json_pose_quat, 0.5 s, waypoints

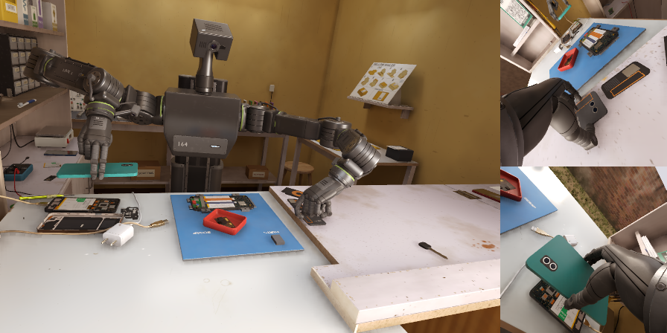R 518 -238 103, 2 -8 -100, 99 14 1, 72, tips 13 -2 105, 19 82 105, 5 82 106, -9 36 47, -19 35 43. L 574 275 19, 0 0 -100, -16 99 0, 30, tips 12 -9 93, 13 -68 93, 5 -36 62, -8 -34 55, -18 -33 49. Base. Camera 1260 -37 375, -93 19 -31, 16 98 12
{"right": {"position": [0.518, -0.238, 0.103], "rotation": [0.035, 0.654, 0.755, -0.023], "gripper": 0.072, "thumb": [0.013, -0.002, 0.105], "index": [0.019, 0.082, 0.105], "middle": [0.005, 0.082, 0.106], "ring": [-0.009, 0.036, 0.047], "little": [-0.019, 0.035, 0.043]}, "left": {"position": [0.574, 0.275, 0.019], "rotation": [0.001, -0.080, 0.997, 0.001], "gripper": 0.030, "thumb": [0.012, -0.009, 0.093], "index": [0.013, -0.068, 0.093], "middle": [0.005, -0.036, 0.062], "ring": [-0.008, -0.034, 0.055], "little": [-0.018, -0.033, 0.049]}, "base": [0.000, 0.000, 0.000]}

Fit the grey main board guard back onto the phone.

{"right": {"gripper": 0.057, "thumb": [0.014, 0.033, 0.103], "index": [0.018, 0.064, 0.106], "middle": [0.005, 0.065, 0.104], "ring": [-0.009, 0.036, 0.046], "little": [-0.018, 0.035, 0.043]}, "left": {"position": [0.575, 0.275, 0.016], "rotation": [0.000, -0.080, 0.997, 0.000], "gripper": 0.013, "thumb": [0.013, -0.015, 0.090], "index": [0.013, -0.064, 0.091], "middle": [0.005, -0.036, 0.059], "ring": [-0.008, -0.035, 0.051], "little": [-0.018, -0.034, 0.047]}}
